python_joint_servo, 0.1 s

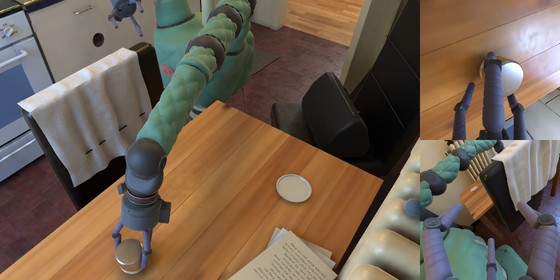R joints 33 -15 29 148 77 60 5, 288 -74 223, 43 86 -26, 90 -43 9, 102. L joints 20 80 -11 25 -16 58 81, 797 450 36, 35 6 -93, 92 16 36, 72. Torso joints 125. Camera 978 813 757, -55 -44 -71, -62 78 -1
right.servo_j([0.576, -0.261, 0.507, 2.577, 1.340, 1.047, 0.094])
right.gripper.move(0.102)
left.servo_j([0.346, 1.402, -0.186, 0.439, -0.281, 1.008, 1.420])
left.gripper.move(0.072)
torso.move(0.125)

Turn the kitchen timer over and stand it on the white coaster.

right.servo_j([0.577, -0.261, 0.507, 2.577, 1.340, 1.047, 0.094])
left.servo_j([0.345, 1.428, -0.199, 0.398, -0.277, 1.046, 1.406])
left.gripper.move(0.068)
